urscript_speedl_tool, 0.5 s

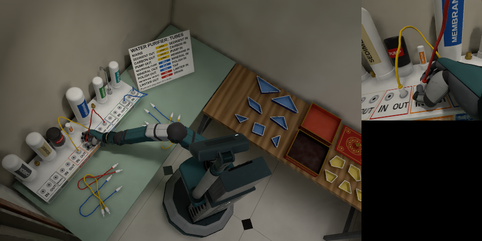R -380 1512 590, -69 58 -42, -57 -9 82, 5, tips 18 31 107, 18 59 108, 6 44 75. Base. Camera 1580, 10 89 45, 99 -11 0

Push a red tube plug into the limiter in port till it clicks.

speedl(in_tool([0.000, 0.000, 0.000, 0.00, 0.00, 0.00]), a=5)
rq_move(255)
set_thumb([0.005, 0.041, -0.018])
set_index([0.007, -0.030, -0.019])
set_middle([0.000, 0.001, -0.008])
set_base([0.000, 0.000, 0.000])
